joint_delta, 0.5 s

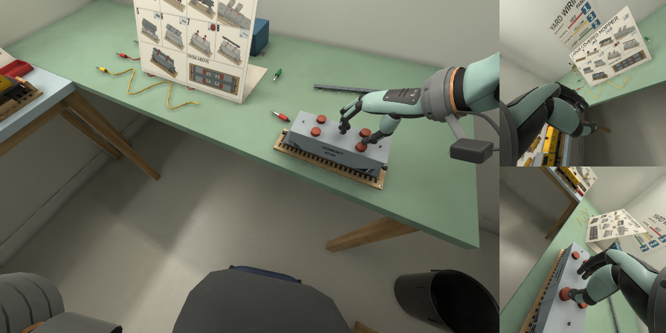R joints 77 76 -42 127 108 -72 33, 482 -125 912, 5 6 -100, 54 84 8, 29, tips 12 19 104, 18 61 106, 3 60 105. L joints 111 124 -45 111 149 -123 75, 374 433 1147, 0 0 -100, -98 -20 0, 29, tips 13 -18 105, 18 -60 106, 4 -60 106. Torso joints 117. Base. Camera 225 17 1199, 47 14 -87, 18 -98 -6

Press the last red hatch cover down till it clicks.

R505505506502508501501501t501499501i500500500m500500500 L500502503500503497501501t500500500
